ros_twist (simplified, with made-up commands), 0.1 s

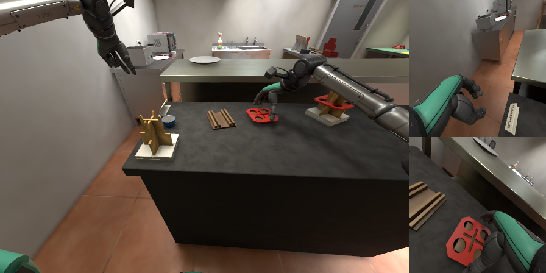R 682 -159 1040, -4 9 -100, 96 29 -1, 96, tips 15 -22 117, 21 115 119, 4 116 120, -12 116 116, -28 113 96. L 659 376 1196, 24 -21 -95, -61 -79 2, 26, tips 15 -26 124, 24 -67 126, 6 -68 125, -10 -40 66, -22 -39 59. Base. Head 8 34. Camera 131 13 1333, 76 12 -64, 14 -99 -1

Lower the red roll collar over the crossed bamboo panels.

right_twist: {linear: {x: -0.009, y: 0.012, z: -0.067}, angular: {x: 0.00, y: 0.00, z: 0.00}}
right_gripper: {position: 0.096}
right_thumb: {thumb_x: 0.000, thumb_y: 0.060, thumb_z: 0.038}
right_index: {index_x: 0.000, index_y: 0.000, index_z: 0.000}
right_middle: {middle_x: 0.000, middle_y: 0.000, middle_z: 0.000}
right_ring: {ring_x: 0.000, ring_y: 0.000, ring_z: 0.000}
right_little: {little_x: 0.000, little_y: 0.000, little_z: 0.000}
left_twist: {linear: {x: 0.000, y: 0.000, z: 0.000}, angular: {x: 0.00, y: 0.00, z: 0.00}}
left_gripper: {position: 0.026}
left_thumb: {thumb_x: 0.000, thumb_y: 0.000, thumb_z: 0.000}
left_index: {index_x: 0.000, index_y: 0.000, index_z: 0.000}
left_middle: {middle_x: 0.000, middle_y: 0.000, middle_z: 0.000}
left_ring: {ring_x: 0.000, ring_y: 0.000, ring_z: 0.000}
left_little: {little_x: 0.000, little_y: 0.000, little_z: 0.000}
cmd_vel: {linear: {x: 0.000, y: 0.000}, angular: {z: 0.00}}
head: {pan: 0.00, tilt: 0.00}
